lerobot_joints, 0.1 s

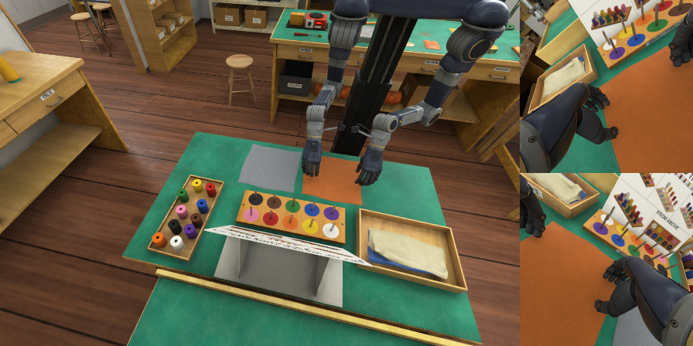R joints 10 -18 4 111 16 -62 -13, 365 -218 44, -5 12 -99, 100 0 -5, 47, tips 15 16 124, 21 78 125, 4 78 125, -12 78 122, -28 80 109. L joints -73 1 25 97 -22 -71 52, 370 -35 46, -5 -11 -99, -100 1 5, 47, tips 15 -16 125, 21 -77 125, 4 -77 125, -13 -78 122, -28 -81 109. Torso joints 674. Base. Camera 1085 -312 836, -62 -13 -77, -21 98 0
{"right_j1.pos": 9.5, "right_j2.pos": -17.7, "right_j3.pos": 3.8, "right_j4.pos": 111.4, "right_j5.pos": 15.6, "right_j6.pos": -62.1, "right_j7.pos": -13.4, "right_grip.pos": 49, "right_thumb_x.pos": 15.1, "right_thumb_y.pos": 16.0, "right_thumb_z.pos": 124.4, "right_index_x.pos": 21.3, "right_index_y.pos": 77.6, "right_index_z.pos": 125.0, "right_middle_x.pos": 3.9, "right_middle_y.pos": 78.0, "right_middle_z.pos": 125.1, "right_ring_x.pos": -12.4, "right_ring_y.pos": 78.0, "right_ring_z.pos": 121.5, "right_little_x.pos": -27.7, "right_little_y.pos": 80.3, "right_little_z.pos": 109.2, "left_j1.pos": -72.5, "left_j2.pos": 0.6, "left_j3.pos": 24.8, "left_j4.pos": 97.5, "left_j5.pos": -22.2, "left_j6.pos": -70.8, "left_j7.pos": 51.9, "left_grip.pos": 48, "left_thumb_x.pos": 14.9, "left_thumb_y.pos": -15.9, "left_thumb_z.pos": 124.5, "left_index_x.pos": 21.2, "left_index_y.pos": -77.4, "left_index_z.pos": 125.4, "left_middle_x.pos": 4.1, "left_middle_y.pos": -77.5, "left_middle_z.pos": 125.3, "left_ring_x.pos": -12.9, "left_ring_y.pos": -77.9, "left_ring_z.pos": 121.7, "left_little_x.pos": -27.9, "left_little_y.pos": -80.6, "left_little_z.pos": 109.5, "t1.pos": 673.5, "forward.pos": 0.0, "left.pos": 0.0, "turn_left.pos": 0.0}

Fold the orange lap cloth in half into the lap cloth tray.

{"right_j1.pos": 10.6, "right_j2.pos": -18.3, "right_j3.pos": 3.9, "right_j4.pos": 108.0, "right_j5.pos": 16.5, "right_j6.pos": -58.9, "right_j7.pos": -15.9, "right_grip.pos": 49, "right_thumb_x.pos": 14.6, "right_thumb_y.pos": 15.7, "right_thumb_z.pos": 124.3, "right_index_x.pos": 21.2, "right_index_y.pos": 77.7, "right_index_z.pos": 125.0, "right_middle_x.pos": 3.9, "right_middle_y.pos": 78.0, "right_middle_z.pos": 125.1, "right_ring_x.pos": -12.4, "right_ring_y.pos": 78.2, "right_ring_z.pos": 121.6, "right_little_x.pos": -27.6, "right_little_y.pos": 80.5, "right_little_z.pos": 109.2, "left_j1.pos": -72.8, "left_j2.pos": 0.6, "left_j3.pos": 24.4, "left_j4.pos": 93.5, "left_j5.pos": -22.6, "left_j6.pos": -67.9, "left_j7.pos": 54.0, "left_grip.pos": 49, "left_thumb_x.pos": 15.0, "left_thumb_y.pos": -15.7, "left_thumb_z.pos": 124.5, "left_index_x.pos": 21.2, "left_index_y.pos": -77.5, "left_index_z.pos": 125.4, "left_middle_x.pos": 4.1, "left_middle_y.pos": -77.5, "left_middle_z.pos": 125.3, "left_ring_x.pos": -12.8, "left_ring_y.pos": -78.1, "left_ring_z.pos": 121.7, "left_little_x.pos": -27.9, "left_little_y.pos": -80.8, "left_little_z.pos": 109.4, "t1.pos": 673.6, "forward.pos": -0.1, "left.pos": 0.1, "turn_left.pos": 0.0}
